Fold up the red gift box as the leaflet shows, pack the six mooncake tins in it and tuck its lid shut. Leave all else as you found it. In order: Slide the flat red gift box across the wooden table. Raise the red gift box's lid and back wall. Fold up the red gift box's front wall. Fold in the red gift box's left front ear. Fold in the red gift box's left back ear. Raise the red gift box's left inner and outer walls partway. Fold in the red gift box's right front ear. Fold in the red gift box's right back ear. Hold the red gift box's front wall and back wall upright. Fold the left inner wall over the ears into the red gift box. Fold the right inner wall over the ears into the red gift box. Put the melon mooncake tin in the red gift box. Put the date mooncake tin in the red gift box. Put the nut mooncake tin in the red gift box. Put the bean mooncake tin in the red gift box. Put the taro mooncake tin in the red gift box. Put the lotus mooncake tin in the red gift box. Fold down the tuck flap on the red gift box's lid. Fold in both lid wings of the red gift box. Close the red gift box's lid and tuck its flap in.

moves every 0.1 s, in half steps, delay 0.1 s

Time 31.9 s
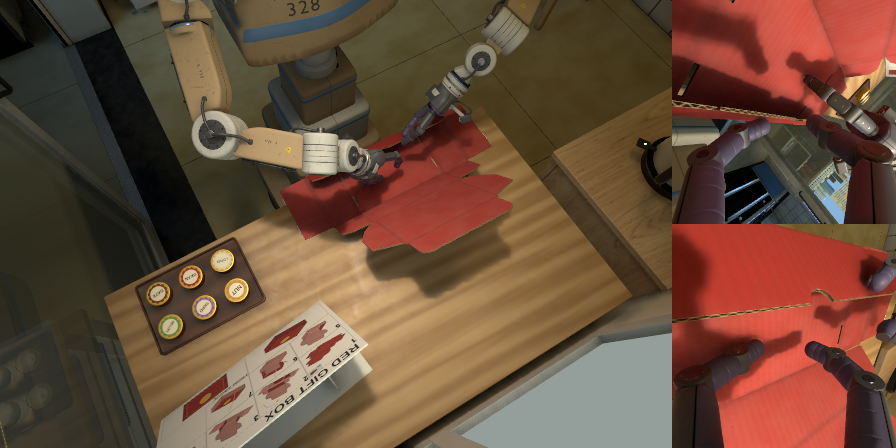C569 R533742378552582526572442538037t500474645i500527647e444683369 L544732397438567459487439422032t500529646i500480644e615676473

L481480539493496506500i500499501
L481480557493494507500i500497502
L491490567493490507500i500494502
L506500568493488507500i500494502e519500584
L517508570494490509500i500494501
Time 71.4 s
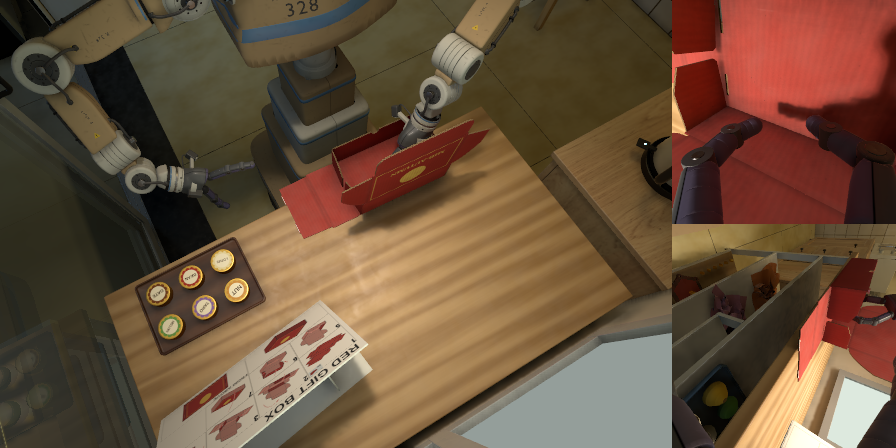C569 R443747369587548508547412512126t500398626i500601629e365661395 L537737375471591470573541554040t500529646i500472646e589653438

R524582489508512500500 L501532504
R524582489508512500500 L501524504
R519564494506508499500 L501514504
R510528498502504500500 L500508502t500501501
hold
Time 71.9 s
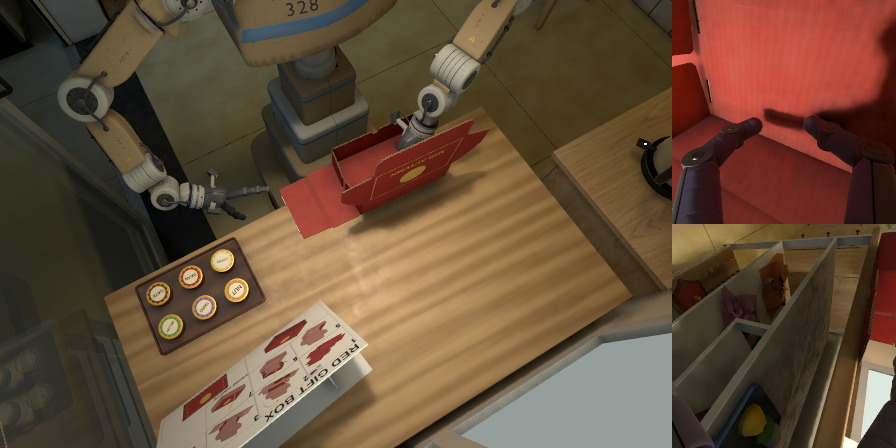C569 R448767366589546504546411502126t500398626i500601629e373683395 L538743376471591470573541554037t500526644i500472646e588658438

Lt500503502
Lt500505502
L498504500498500502500t500506503
hold
Rt500504504i500497503 Lt500506503
Rt500512511i500488509 Lt500507502
Rt500521516i500479514 Lt500507502
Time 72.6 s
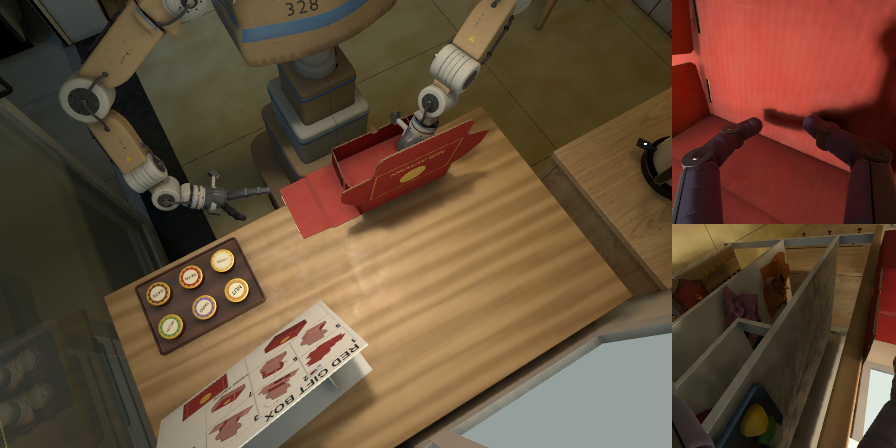C569 R448767366588547504547411501126t500400628i500601630e373684395 L538743376471591470573541554037t500526646i500472646e588658437

Rt500523516i500476515 Lt500508502
Rt500517510i500482510
Lt500508502
Lt500509502
hold
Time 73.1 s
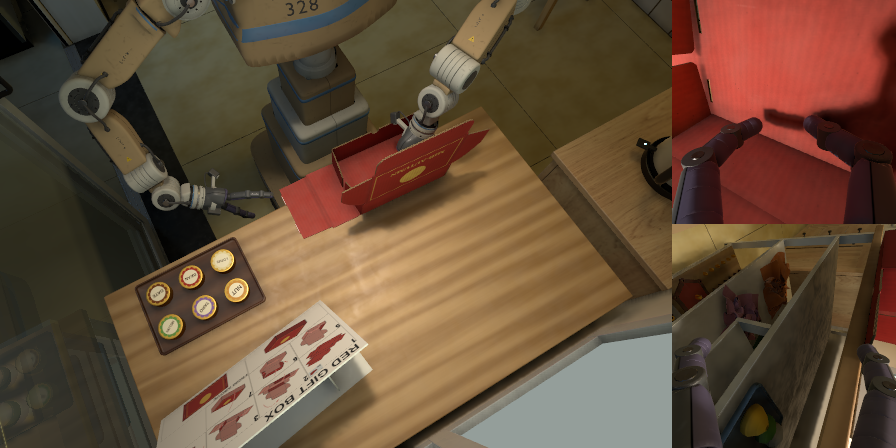C569 R448767366588547504547411501126t500425646i500576646e373684395 L537743376471591470573541554038t500526646i500472646e588658437

R505498503t500505500i500494500 Lt500509503
R524500509500504500500 Lt500509503
R546500515500506500500i500495500
R553496511t500504500i500495500 Lt500510502
R548486506498500502500t500504500i500494500 Lt500510502
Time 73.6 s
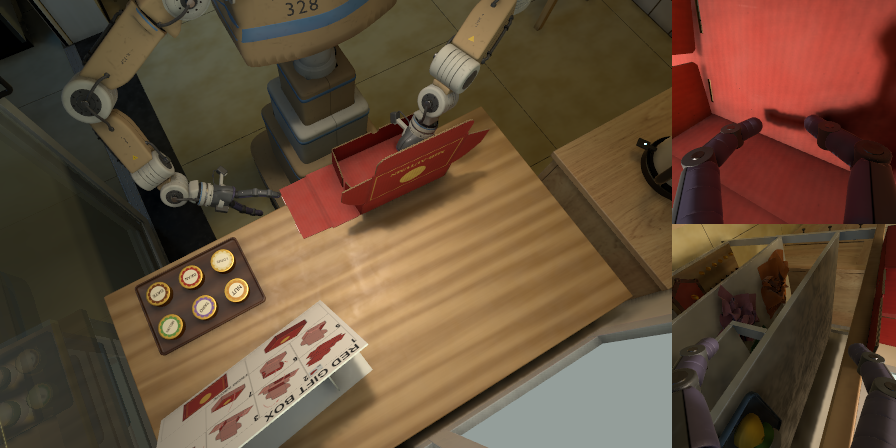C569 R454768368589546502546411500121t500431646i500569646e374685396 L537743376471591470573541554038t500527646i500472646e588657437

R533444501499498506500
R517402503500496510500t500503500i500495500 Lt500510502
R520386506500490510500t500503500i500495500
R532392508500482508500t500503500i500495500 Lt500510502
R548400506500478508500t500503500i500496500
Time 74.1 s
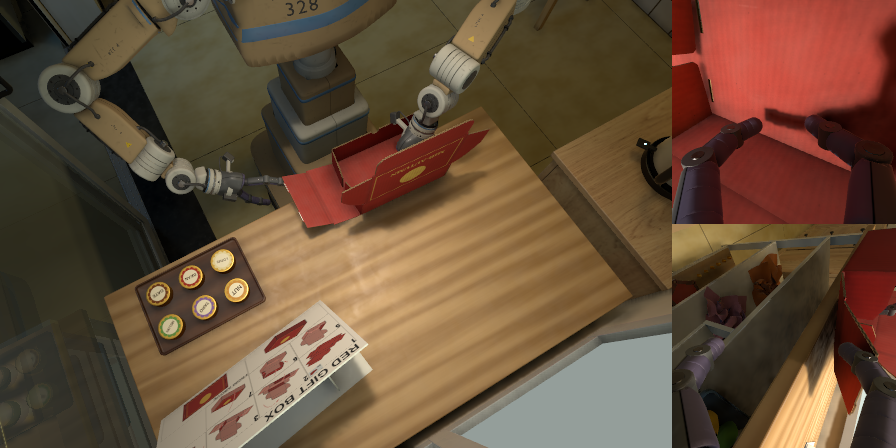C569 R463746369584553507553415504104t500437646i500558647e370672392 L537743375471591470573541554039t500528646i500472646e588657437

R563406507496480511500t500503500i500496500 Lt500511502
R577420505486490509500t500504500i500496500
R588432500475500505500t500504500i500496500e527516472
R602444497467504501500t500504500i500496500e547532462
R609458496467504499500t500504500i500496500
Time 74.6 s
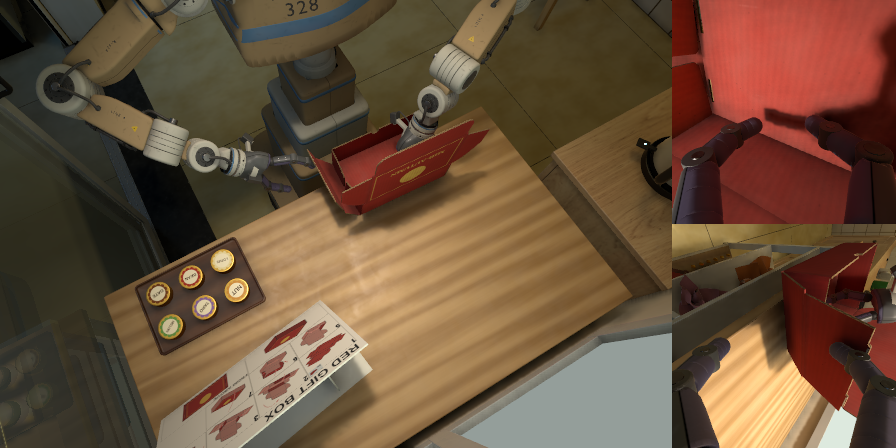C569 R483727369580560503558421521090t500442646i500549647e376673385 L537743375471591470573541554039t500528646i500472646e588658437

R602474499474504503500t500504500i500496500
R584486503481506508500t500504500i500496500
R571496506486508509500t500505500i500496500
R559506508488508511500t500505500i500495500
R547516509486508513500t500505500i500495500 Lt500510502
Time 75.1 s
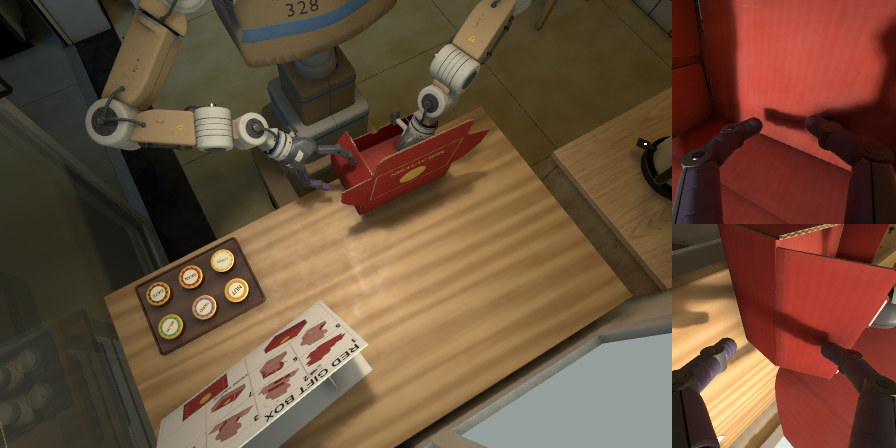C569 R505725369576564489564429531076t500449646i500541647e396684375 L537743375471591470573541554039t500528646i500472646e588658437

R540520508485508515500t500504500i500495500
R534524505485506515500t500504500i500495500
R531528504485506517500t500504500i500495500
R521526504486504519500t500504500i500495500
R511520506484504524500t500504500i500495500
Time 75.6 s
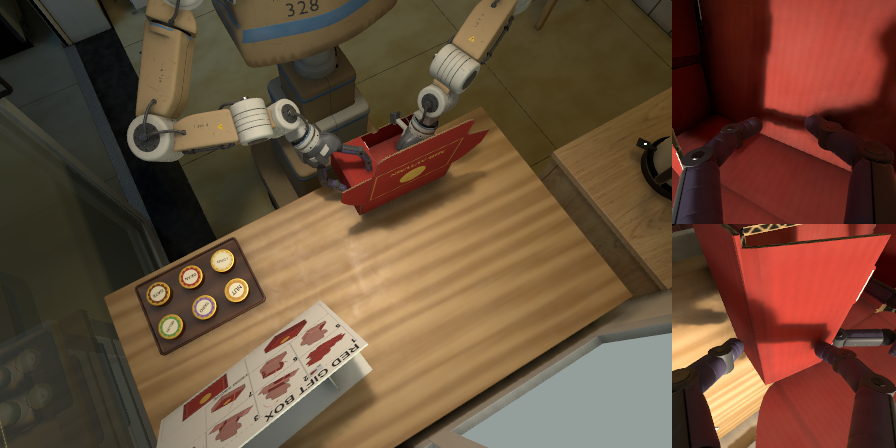C569 R513731369567570477573442535065t500455646i500536646e411688371 L537743375471591470573541554039t500528646i500472646e588658437

R506520507485502526500t500505500i500495500 Lt500510502
R505518505487500525500t500505500i500501500e580470481
R503516505489500525500t500506500i500492499e580458481
R503516504489502527500e587452484 Lt500509502
R503516504489502525500t500505499i500489498e582454491
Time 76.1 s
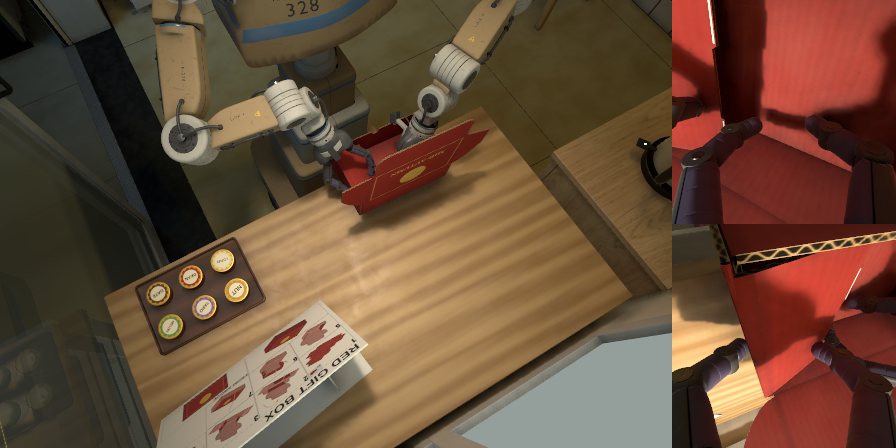C569 R513736370551579467583463541056t500460646i500533646e430683367 L537743375471591470573541554039t500528646i500472646e588658437

R503514504491500524500t500505499e577452496
R500514502490500522500t500506499i500492499e569448500
R498516502492500522500t500506500e566444505
R496514501494502520500t500507500i500494500e554452505
R494512501495502515500t500508499i500494499e543468510
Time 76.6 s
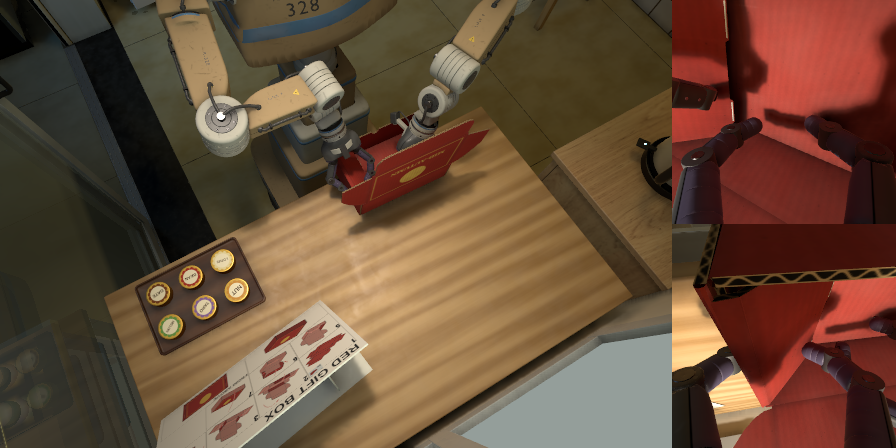C569 R513739369535584459589484544043t500464646i500524645e449670366 L537743375471591470573541554039t500527646i500472646e588658437

R492508502495500513500t500509499i500492499e535474509
R492508502496500511500t500509498i500490498e526482509
R492508502496500511500t500509499i500489498e524486509
R494504501496500511500t500509498i500488497e524482507
R494502499t500510498i500488497
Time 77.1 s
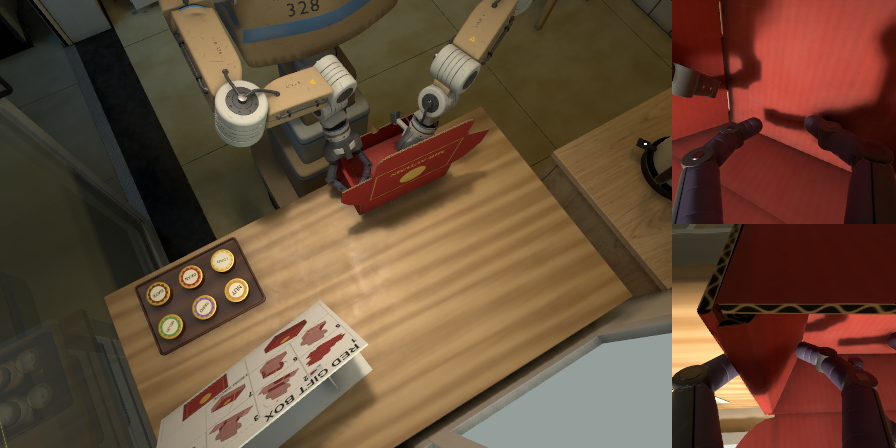C569 R512742369526586455590496544028t500473645i500517644e458663368 L537743375471591470573541554039t500527646i500472646e588658437

R494500499t500511498i500487497e504484501
R492498500t500511497i500487496e500482500
R492498500t500511497i500484494e500482500
R491498498t500512497i500481493e498488500
R491498498i500480492e495490497 Lt500510502
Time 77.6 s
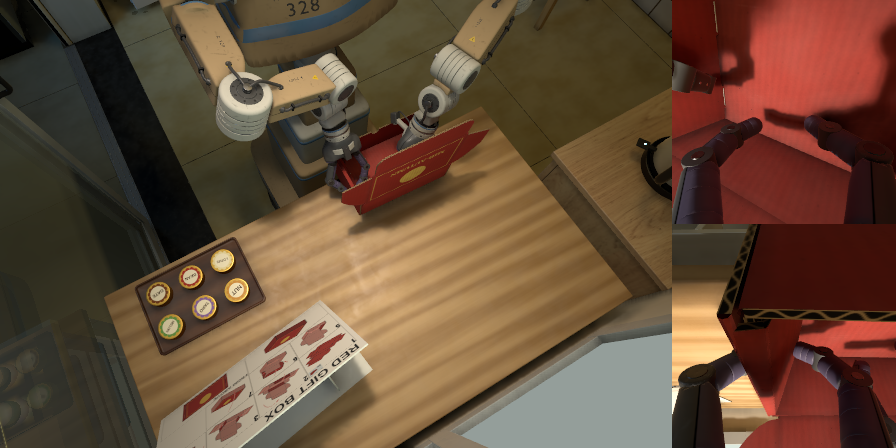C569 R511742368524586455590498544020t500478644i500515645e460658368 L537743376471591470573542554038t500527645i500472646e588658437

Rt500512496i500478491
Rt500512496i500476490
R494500499t500513495i500475488
Rt500514495i500474488
Rt500514494i500473487
Rt500515494i500472486 Lt500511502
Rt500516493i500471485
Ri500470484
